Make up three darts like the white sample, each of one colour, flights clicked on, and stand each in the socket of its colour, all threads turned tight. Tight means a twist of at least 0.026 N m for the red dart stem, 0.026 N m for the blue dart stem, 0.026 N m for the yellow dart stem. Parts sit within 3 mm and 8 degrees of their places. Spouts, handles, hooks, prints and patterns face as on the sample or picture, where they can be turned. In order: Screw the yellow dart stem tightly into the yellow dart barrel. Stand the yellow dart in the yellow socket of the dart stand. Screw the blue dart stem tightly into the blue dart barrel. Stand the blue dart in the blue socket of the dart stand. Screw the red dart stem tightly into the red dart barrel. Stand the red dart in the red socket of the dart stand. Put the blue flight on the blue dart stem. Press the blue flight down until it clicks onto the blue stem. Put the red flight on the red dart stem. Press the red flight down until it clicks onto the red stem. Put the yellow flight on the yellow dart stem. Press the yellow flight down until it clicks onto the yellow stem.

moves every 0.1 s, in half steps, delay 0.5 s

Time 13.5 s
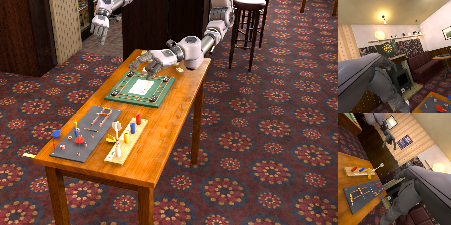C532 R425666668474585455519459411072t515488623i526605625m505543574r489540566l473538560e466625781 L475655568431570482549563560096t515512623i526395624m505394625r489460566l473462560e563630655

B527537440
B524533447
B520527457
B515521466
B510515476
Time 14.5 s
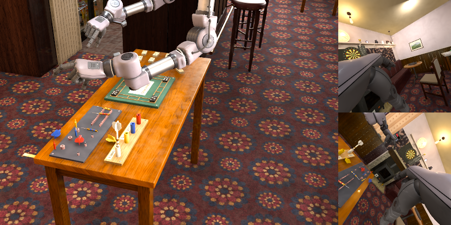C532 R417666664456585472476459412072t515488623i526605625m505543574r489540566l473538560e506625746 L415655553431570516571563530096t515512623i526395624m505394625r489460566l473462560e534630589

hold
hold
R500504500 L500504500
R500516500e500516500 L500516500e500516500
R500532500e498534501 L500532500e500534500
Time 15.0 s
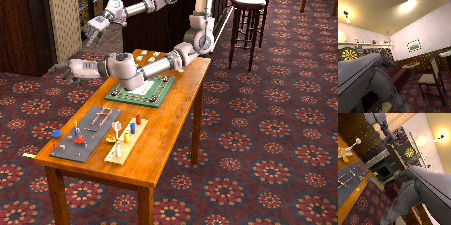C532 R417666665455585473474459413072t515488623i526605625m505543574r489540566l473538560e507625744 L412655553431570518572563529096t515512623i526395624m505394625r489460566l473462560e532630587

R500546500e500544500 L500546500e500544500
R500554500e503546493 L500554500e497544502
R500552500e503544493 L500552500e497544502
R500542500e500542500 L500542500e500542500
R500542500e498542501 L500542500e500542500
R500538500e499540503 L500540500e502542499
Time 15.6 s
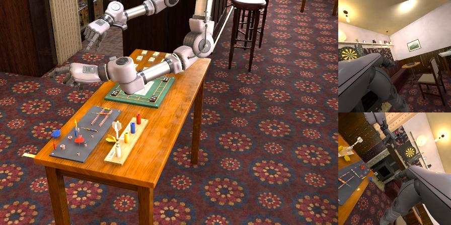C532 R417671665455585474474459413072t515488623i526605625m505543574r489540566l473538560e507629744 L412660553431570518572563529096t515512623i526395624m505394625r489460566l473462560e532634587

R500536500e498540504 L500536500e503540498
R500526500e497536509 L500524500e504538495
hold
hold
L500500500
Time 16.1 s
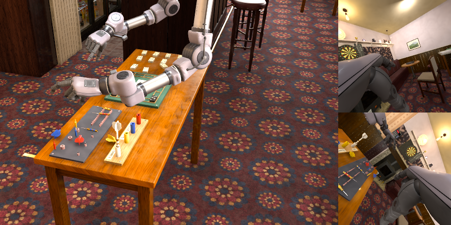C532 R417684664455585473474459413072t515488623i526605625m505543574r489540566l473538560e508641743 L412673553431570518572563529096t515512623i526395624m505394625r489460566l473462560e532645587

R500502500
hold
R500502500t500502501i500498501 L498502501t500498501i500502501m500502500
R502506496501500497500t500505501i499495501 L497506507498502497500t500495501i499505501m500506500
R505512489503502493500t500508501i499491501 L498512516496504493500t500492501i499508501m500509500
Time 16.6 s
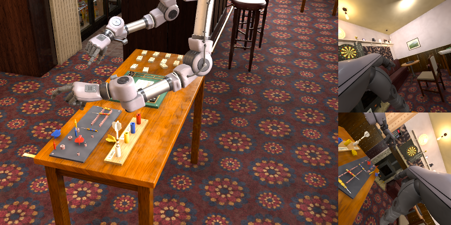C532 R417688665455585474474459413072t515488623i526605625m505543574r489540566l473538560e507648744 L412677553431570518572563529096t515512623i526395624m505394625r489460566l473462560e532652587

R508522480504504488500t500511501i499490500 L496522527495506489500t500490501i499510500m500510500
R514530474505504485500t500512501i499490500 L494530538492510484500t500489500i499510500m500511500
R516536470505504482500i499490495 L491534544491512482500t500489500i499510500m500511500
R517538467506506480500t500504499i499490491 L490536547490512481500t500489500i499510500m500511500
R517538467506506480500t500501496i500490486 L490538550488512479500t500489500i499511500m500511500
R515538468506504480500t500504492i500491488 L490538547490512481500t500489500i499511500m500511500
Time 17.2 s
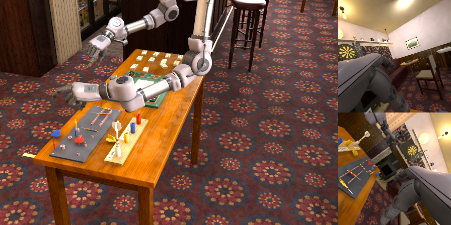C532 R418689664456586474473460412067t515490624i525601626m505543574r489540566l473538560e507648743 L412678554433572518573562527096t515509624i526399626m505398625r489460566l473462560e532652587

R517538467506504480500t500508488i499491493 L491540549490512481500t500489500i499511500m500511500
R517536467506506480500t500510486i499490498 L491538549490514481500t500490500i499511500m500511500
R518538469506506480500t500510490i499489500 L490538550490514481500t500491500i499511500m500511500
R517538467506504480500t500510495i499489500 L490538550490512481500t500490500i499506500m500505500
R515538468506504480500t500510499i500495500 L490536550490512481500t500497500i500505500m500505500
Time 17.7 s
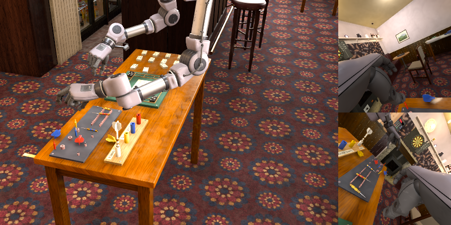C532 R422698657469593480463469412044t515504625i524583619m505543574r489540566l473538560e508651733 L411687565446582516584552515063t515492624i524415626m505415625r489460566l473462560e529653590

R517540467506506480500t500511500i500496500 L490538550488512479500t500496500
R517540467506506480500t500506500i500499499 L489538548488512479500t500497499i500504499m500503499
R515538468505504482500t500503498i499492497m500500499r500500498l500500498 L490540547490512481500t501487497i499507498m500506498r500500498l500500498
R515540471505504482500t500496500i500499500m500500501r500499500l500500499 L490540547491512482500t500499500i500501500m500501500r500501500l500500499
R514542474505504482500t500499500i500501501m500500501r500500501 L493542543492510484500i500498501m500499501r500500501
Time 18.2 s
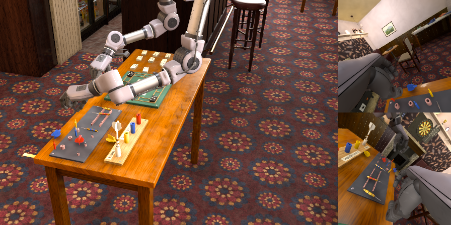C532 R428710647488598487454483413021t515518609i523565610m505543574r489540566l473538560e507654721 L408699580465593512594535499028t515476625i522433626m505432625r489460566l473462560e523653595

R511546481504504488500t500503500m500500501r500500501l500500501 L495546532494508487500r500500501l500500501
R505544489501502494500t500505500 L496546519495506492500i500498500
R502536496501500497500t501505498i500496498m500500499r500500499 L498538508
R500524500t500502500i500501500 L499522503
R500512500i500501500 L502512499
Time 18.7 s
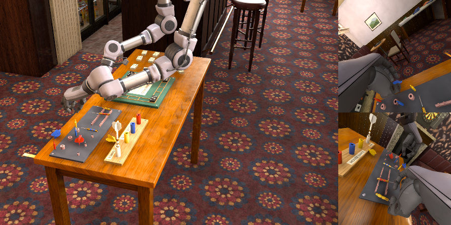C532 R433721639505600492448496415009t516527608i522558608m505543574r489540565l473538559e503655710 L406710592484599505598517486013t516466623i522439624m505438624r489460565l473462559e514652601

hold
Rr500500501
hold
R500502500
R499508498 L500506500
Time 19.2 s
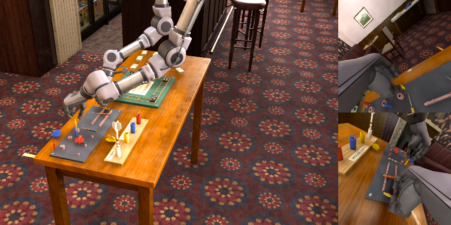C532 R434731636512599494446501416006t516531607i522560609m505543574r489540566l473538560e499655706 L406721597491600502598509481021t515471624i522436625m505435625r489460566l473462560e508650603

R499516498 L500514500
R499522498 L499522498
R500528500 L499528498
R500522500 L500528500
R500514500 L501524502
L500516500
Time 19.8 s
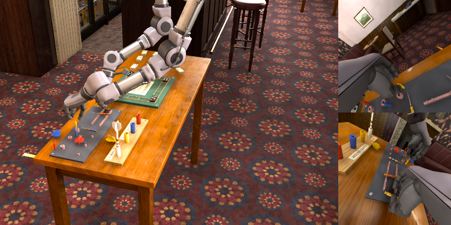C532 R434732636512599494446501416007t516531608i522562609m505543574r489540566l473538560e499655706 L406722597491600502598509481021t515471624i522435625m505435625r489460566l473462560e508650602

L500510500
hold
R501502502
hold
Ri500500501
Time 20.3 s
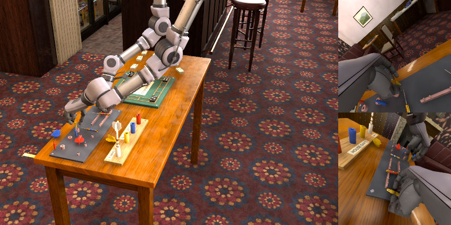C532 R434737636512599494446501416007t516531608i522562609m505543574r489540566l473538560e496655705 L406728597491600502598510481021t515471624i522435625m505435625r489460566l473462560e504648601

Rt500502501i500498501 Lt500497500i500502500m500502500
Rt500505500i500495500 Lt500495500i500505500m500505500
Lt500495500m500505500
Ri500495500 Lt500495500i500505500m500505500
Rt500502500i500495500 Lt500496500i500505500m500505500
Rt500502500i500495500 Lt500496500i500505500m500505500
Rt500499500i500499500 Lt500495500i499505500m500506500
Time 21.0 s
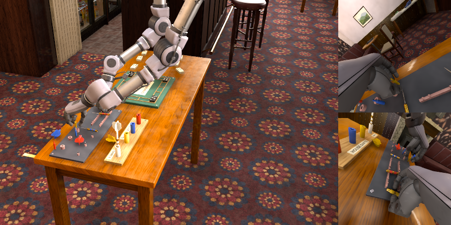C532 R434737636511599494446501416006t516532608i522561610m505543574r489540566l473538560e496655705 L406730597491600502598510481019t515470624i522436625m505436625r489460566l473462560e504648601

Rt500502499i500498498m500500499r500500498l500500499 Lt500495500i499505500m500506500
Rt501504498i500496497m500500497r500500497l500500497 Lt500497500i500505500m500502500
Rt501505498i500495497 Lt500496498i500502499m500502498
Rt501506498i500494498m500500497r500500497 Lt501491496i500503498m500504497r500500497l500500498
Rt501505498i500496498m500500497r500500497l500500498 Li500502498
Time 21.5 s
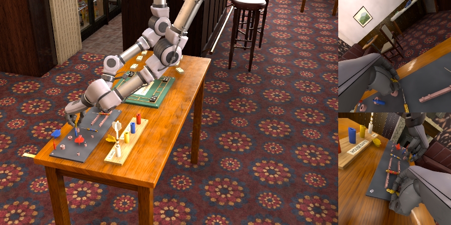C532 R434737636511599494446501416000t516536608i522555610m505543574r489540566l473538560e496655705 L406730597491600502598510481004t515463624i521444625m505444626r489460566l473462560e504648601

Ri500495498m500500497l500500498 Li500503499r500500497l500500497
Rt501506498m500500497r500500497l500500498 Lt500493498m500505498r500500497
Rt501505498i500496498m500500497l500500498 Lr500500497l500500498
Ri500495498m500500497r500501497l500501498 Li500504498r500500497l500500498
Rm500500497r500501497l500501498
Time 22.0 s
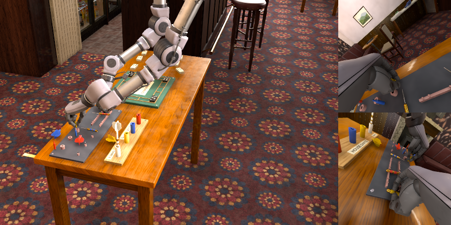C532 R434738636511599494446501416000t516536608i522554609m505543570r489540563l473538557e496655705 L406730597491600502598510481000t516461624i521447625m505447625r489460565l473462559e504648601

Rl500501498 Lm500504498r500499497l500500498
R500498500m500501498r500501498 L500498500
R500494500 L500494500i500503499l500499498
R500486500i500496498m500501499r500502499l500501499 L500486500t499493498r500499499l500499498
R500476500t501502499i500498499r500501500 L500474500
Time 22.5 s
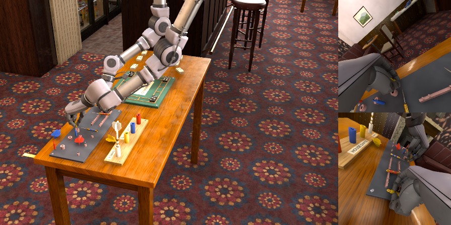C532 R434738636512599494446501416000t516536608i522554609m505544565r488541558l473538553e496655705 L406730597491600502598510481000t516461624i521447625m505447625r489460560l473462555e504648601

R500462500i500499499m500500501r500500502l500501501 L500460500
R500450500m500500502l500500502 L500446500r500499499l500499499
R499438498m500499503r500499502 L500430500
R499434498i500497499r500499502l500499501 L500418500
R500448500 L500414500
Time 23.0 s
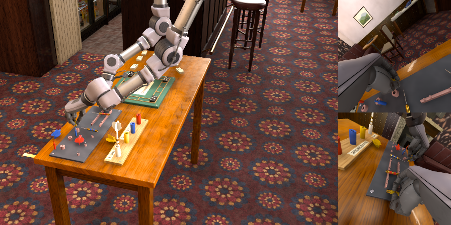C532 R434735636511599494446501416000t515536608i521554609m505545563r488543556l472539551e497655705 L406727597491600502598510481000t516460624i521447625m505447625r488458557l473461552e504648601

R500468500m500500501 L498414501t500491497i500504499m500506497l500499500
R500484500t501503499 L498416501t500490497
L500424500t500489496i500505498
Rl500500501 L500446500
L500466500
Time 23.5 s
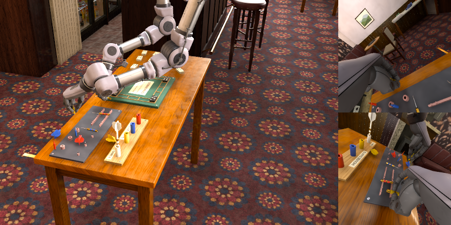C532 R434722636511599494446501416000t515536608i522555609m505544566r488542558l472539553e502655707 L406712597490600501598510481000t515460624i521447625m505447625r488457556l472460551e511651604

L497484499t500494498i500503499m500505497
hold
L500500500
Li500503499m500505498
B500500502
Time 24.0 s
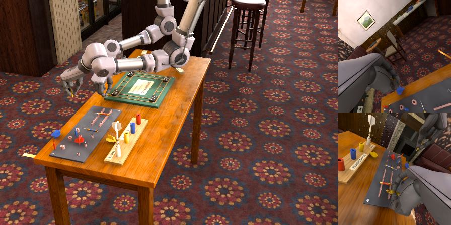C532 R434718636512599494446501416000t515536608i522554610m505544567r488541559l473539554e503655707 L406691597490600501598510481000t516460624i521447625m505447625r488457556l472460551e512651605

B502504511
B505511526
B507519542
L501500494 B509525556
B510528565
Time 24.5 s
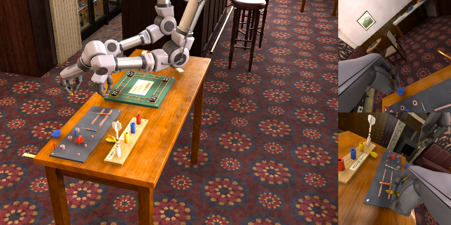C532 R434718636512599494446501416000t515536608i522554610m505544567r488541559l473539554e503655707 L406689597491600502598510481000t516460624i521447625m505447625r488457556l472460551e511651605

B511529568
B511528566
B510525559
B508520547
B505513531
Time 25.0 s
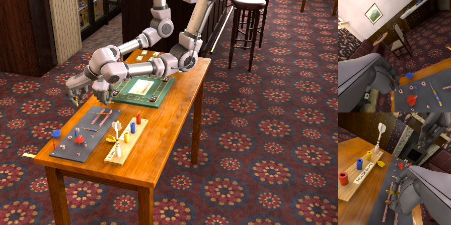C532 R439718619512599495457501410000t515536608i522554610m505544567r488541559l473539554e499655697 L415690576490600501599510493000t516460624i521447625m505447625r488457556l472460551e519651596

B502506514
hold
hold
hold
hold
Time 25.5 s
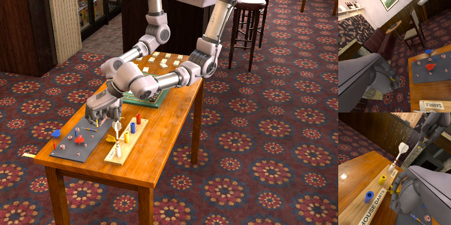C532 R454718583513599498479501402000t515536608i522554610m505544567r488541559l473539554e494655675 L441690537491600498598510516000t516460624i521447625m505447625r488457556l472460551e536651582

hold
hold
R497488495496506498500 L506492506502500506500
R495474489492514496500 L514484510507500514500
R491456482488524493500 L527474518512500526500
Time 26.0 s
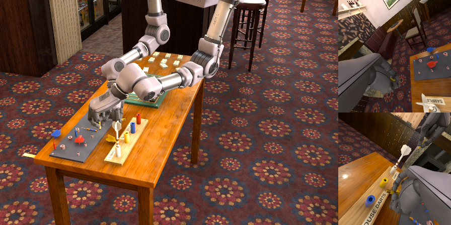C532 R455718582513599498480501402000t515536608i522554610m505544567r488541559l473539554e494655673 L442690536491600498598510518000t516460624i521447625m505447625r488457556l472460551e538651581

R487442473482532490500 L535464525516498535500
R484430468477538487500 L541462530519498543500t499493497
R484426468474538486500i500496498 L544464534521500546500t499491497m500506497
R484426468474536486500 L546470534522500548500t499490497i500504499m500507497
R487436473476534485500 L545478532522498548500
R491454479481524489500 L541490533522498548500m500507496
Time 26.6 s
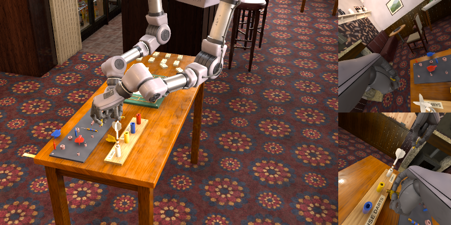C532 R454713580515598492471497404000t515536608i522554610m505544567r488541559l473539554e495655674 L445686538480598503597519518000t516460624i521447625m505447625r488457556l472460551e544653582

R493468486487516494500 L542500535522498548500t500490496i500504498
R496484493493508497500 L542510535522498548500
L541518533521498546500
L539528534522498548500
L535532535521498546500
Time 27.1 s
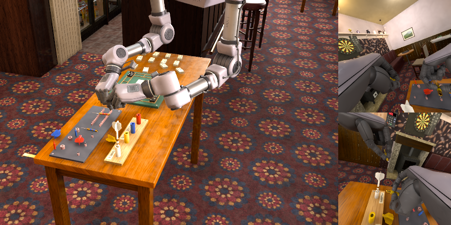C532 R450694570521591464440483422000t515536608i521554610m505544567r488541559l473539554e499654674 L455676547443580519581552526000t515460624i521447625m505447626r488457556l472460551e563656592

L523528531515496538500
L508526526511498528500
L488520522507500517500
L478514517
L477508513
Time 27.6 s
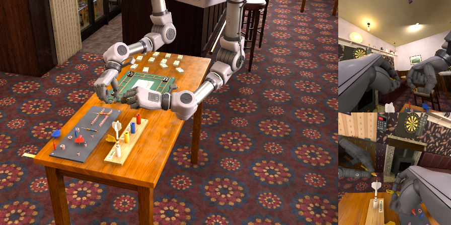C532 R449689568521588457433481428000t515536608i521554610m505544567r488541559l473539554e501654673 L465678557415543531553575540000t515460624i521447625m505447625r488457556l472460551e568655605

L486506507
L492502503
hold
hold
hold
